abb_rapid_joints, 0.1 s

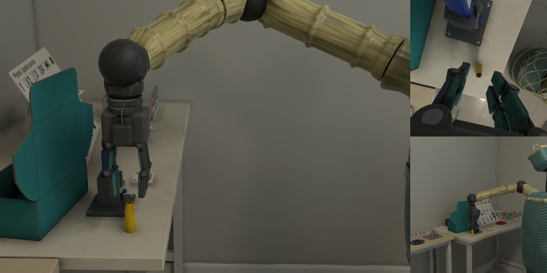R joints 113 20 71 97 110 77 -26, 721 66 100, 0 -1 -100, -99 -13 0, 42. Torso joints 518. Camera 436 925 485, 15 -94 -31, -99 -16 1
MoveAbsJ [112.8,19.9,70.5,97.2,109.9,77.3,-26.2], vmax, fine, tool0;
g_MoveTo 42.4;
Set_torso [517.9];

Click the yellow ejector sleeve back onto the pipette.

MoveAbsJ [110.6,20.2,70.2,97.8,107.8,75.6,-25.6], vmax, fine, tool0;
Set_torso [519.3];
